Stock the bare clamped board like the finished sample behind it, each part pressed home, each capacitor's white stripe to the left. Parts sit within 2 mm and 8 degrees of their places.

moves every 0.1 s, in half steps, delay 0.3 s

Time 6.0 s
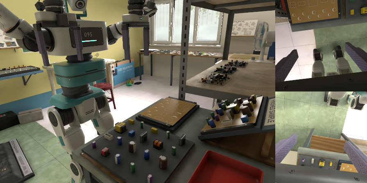C520 R430528409500600500561500579128e357449399 L500530440500600500439500421128e518471513

hold
B500500503
B501500511
B502500522
R502500500 B503500533
L502500502 B504500543
R502500500 L502500502 B504500552
B505500560
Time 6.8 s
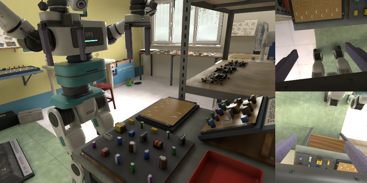C520 R436528410500600500556500583128e364449395 L504530445500600500444500417128e517471519

B506501566
B506501571
B506500575
R500500502 L500500502 B506500577
B506501577
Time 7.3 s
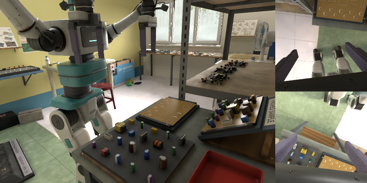C520 R459528418500600500535500594128e392449387 L517530468500600500465500406128e512471543

B506501576
B506500573
B506500569
B506500563
B505500555
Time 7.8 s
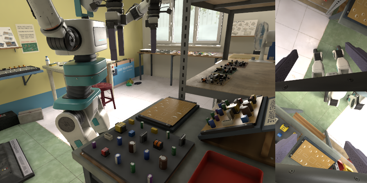C520 R482528433500600500509500600128e422449385 L524530497500600500491500400128e501471565

B504500546
B503500537
B502500528
R500500498 L500500498 B501500517
R498500498 L501500496
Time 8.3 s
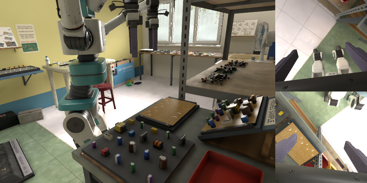C520 R496528449500600500488500599128e450449389 L524530520500600500512500401128e486471583

hold
hold
hold
R500502498500500500460
R499512487500504500460e503514484
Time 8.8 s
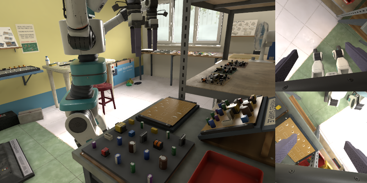C520 R498528452500600500484500599128e456449391 L524530524500600500516500401128e482471587

R496528470500512500460e501526469
R494562435500528500500e484550445
R490590406500540500460e467574427
R486592405500538500460e463582428
R488580415498532500460e461574444
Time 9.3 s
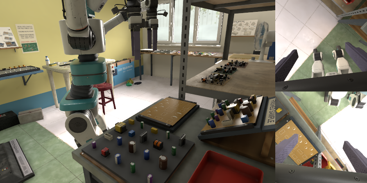C520 R498533447500600500491500600111e456452388 L524530525500600500516500401128e482471587

R490574424496530499461e457558462
R490574424498532502500e449510491
R492574418498534502500e450454522
R490572414496534499500e463448527
R490564408496536499500e472470516
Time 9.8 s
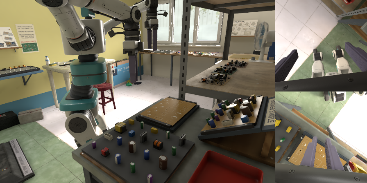C520 R495559422500600501527499596022e443472371 L524530524500600500516500401128e482471587

R489552395498542500500e469484511
R488542405498538500500e478492507
R493536439498524500500
R496526470498512500500
hold
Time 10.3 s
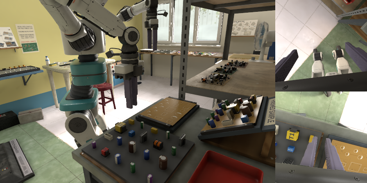C520 R493574399500600501556500583022e436465375 L524530524500600500516500401128e482471587

hold
hold
hold
R502522500
R504544501
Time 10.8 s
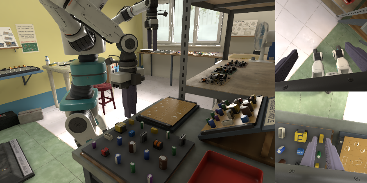C520 R492579393500600500563500578022e436465375 L524530525500600500516500401128e482471587

R502542500
R500528500
R498514500
R500504500
hold
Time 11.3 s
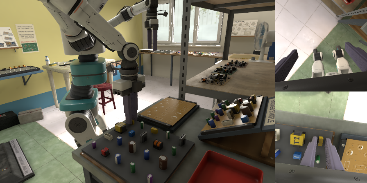C520 R493586393500600500563500578022e440468372 L524530524500600500516500401128e482471587

R500498500500500500478
hold
R500500500
hold
hold
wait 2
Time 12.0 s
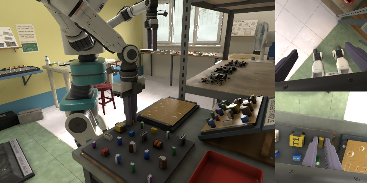C520 R492587393500600500563500578010e441469372 L524530525500600500516500401128e482471587

hold
R500480500
R502456500500502500500
R507440504500514500500
R516436510500532500500
R531458517500558500500
R542486522500582500500e544494504
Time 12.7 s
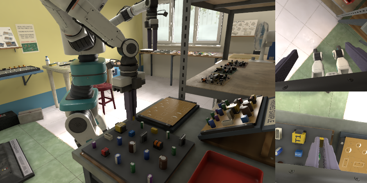C520 R493581393500600500565500576010e438467373 L524530525500600500516500401128e482471587

R548502525502594500500e559496503
R549502527500598498500
R549500527500600498500
R549500527500600498500e556492517
R552500526500600498500e560484526
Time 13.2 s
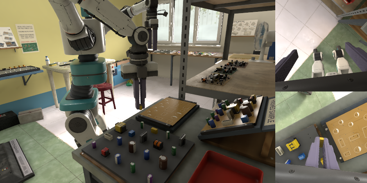C520 R503573398499600500598501518010e444463376 L524530524500600500516500401128e482471587

R552500526500600498500e558480533
R549500527500600498500
R549500527500600498500e552490532
R552500526500600498500e548500523
R550500525500600498500e542510513
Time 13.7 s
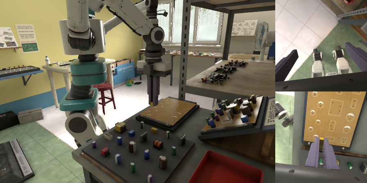C520 R516574406499600500572500431010e461460382 L524530525500600500516500401128e482471587

R550500525500600498500e538518506
R550500525500600498500e539518511
R549500527500600500500e540518515
R549500527500600500500e538520513
R550500525500600498500e536522512
